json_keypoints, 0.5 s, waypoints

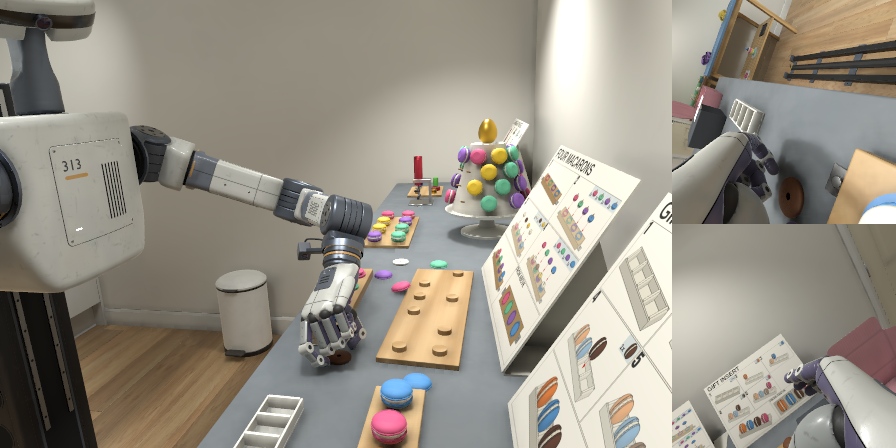R 351 -447 346, 62 73 -31, 77 -63 7, 96, tips 15 -12 123, 21 106 124, 4 106 125, -13 107 122, -28 104 102. L 544 -38 3, 34 -15 -93, 41 91 0, 31, tips 16 -15 108, 16 -79 108, 7 -44 74, -10 -40 66, -22 -39 59. Base. Camera 725 -673 377, -26 94 -24, 97 25 -7
{"right": {"points": [276.9, -533.7, 383.4, 305.7, -410.2, 342.3, 395.6, -483.1, 350.1], "thumb": [14.9, -12.0, 123.1], "index": [21.1, 105.6, 124.2], "middle": [3.9, 106.3, 125.3], "ring": [-12.6, 106.7, 121.6], "little": [-28.1, 104.4, 102.2]}, "left": {"points": [503.3, -19.7, 114.7, 554.3, -14.6, 3.1, 533.2, -61.5, 3.2], "thumb": [15.7, -14.9, 108.0], "index": [15.7, -79.0, 107.9], "middle": [6.6, -43.7, 74.0], "ring": [-10.2, -40.1, 66.0], "little": [-21.6, -39.3, 59.2]}, "base": [0.0, 0.0, 0.000]}

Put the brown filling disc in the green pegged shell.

{"right": {"points": [276.8, -533.6, 383.5, 305.6, -410.2, 342.3, 395.5, -483.1, 350.2]}, "left": {"points": [503.5, -19.0, 107.1, 554.2, -14.9, -4.3, 534.0, -59.8, -4.3], "thumb": [16.6, -17.6, 106.9], "index": [16.2, -76.5, 107.8], "middle": [6.6, -43.9, 73.4], "ring": [-10.2, -40.0, 66.1], "little": [-21.4, -39.3, 59.2]}}
